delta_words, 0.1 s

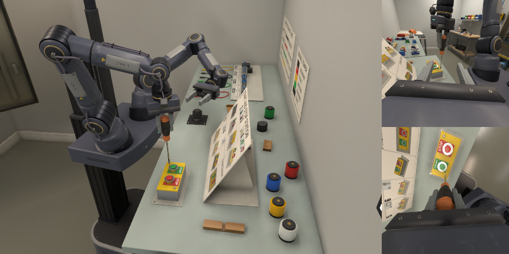R -116 551 899, 0 100 0, -97 0 -25, 32. L -8 539 1091, -55 8 -83, -83 0 55, 56. Base. Camera 769, -2 52 85, 100 4 0

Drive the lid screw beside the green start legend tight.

R down 2 near 1 tipaway 0 close 32 L right 0 tipaway 0 B500500500
